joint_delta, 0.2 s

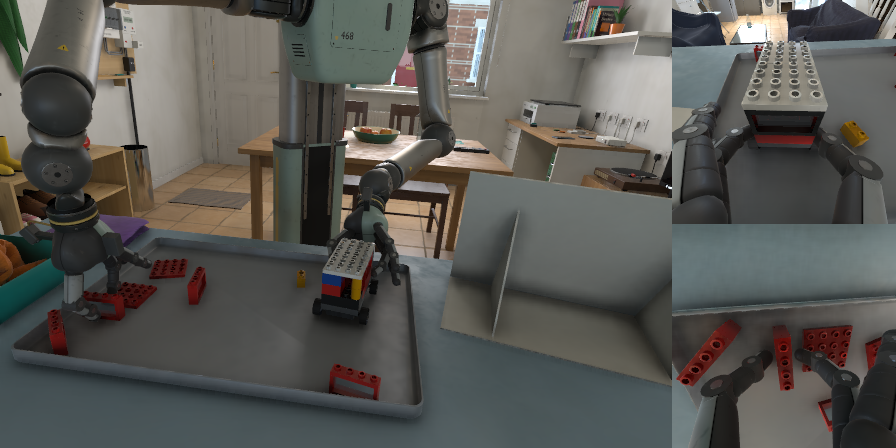R joints 83 79 -125 73 -55 14 -55, 338 -639 30, -10 8 -99, -78 62 13, 24, tips 0 -22 145, 23 103 129, 0 20 146, -23 100 131. L joints 16 9 -76 88 19 -27 107, 452 -221 48, 62 -65 -44, -74 -67 -7, 58, tips 0 39 145, 23 -77 145, 0 -36 147, -23 -78 145. Torso joints 788. Base. Camera 984 -638 410, -76 52 -38, 54 84 6

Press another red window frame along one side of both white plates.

R500500500500500500500493t500504500i500500500m500496500r500503498 L500499499499501499499485t500482497i500499499m500529493r500500500 B500500500
